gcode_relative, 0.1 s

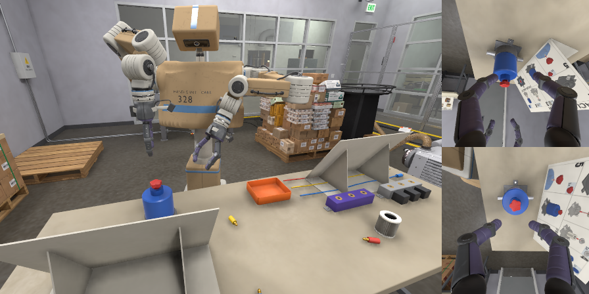R 461 -100 302, 0 0 -100, 95 32 0, 48, tips 0 -33 146, 0 32 147. L 387 49 220, 39 -42 -82, 74 68 0, 62, tips 0 40 146, 0 -39 147. Base. Camera 1030 152 540, -93 -5 -37, -5 100 0

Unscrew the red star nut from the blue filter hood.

T1 G91 G1 X0.0 Y-0.2 Z-22.0 A-0.3 B0.1 C0.7 S49.0
T2 G91 G1 X0.0 Y0.0 Z0.0 A0.0 B0.0 C0.0 S62.7
